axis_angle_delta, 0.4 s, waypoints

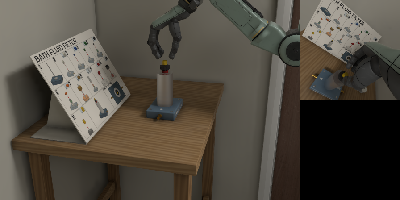R 633 -169 214, 0 0 -100, 95 -30 0, 25, tips 20 34 149, 27 79 150, 5 78 150, -16 79 145. Base. Camera 659 1023 522, 2 -93 -37, -100 -1 -2

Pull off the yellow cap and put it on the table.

position: 0.0 0.0 -2.3; rotation: -0.28 -0.90 -0.34 0.1; gripper: 2.3; thumb: 0.0 0.1 0.0; index: 0.0 -0.2 -0.1; middle: 0.0 -0.2 0.0; ring: 0.0 0.0 0.0
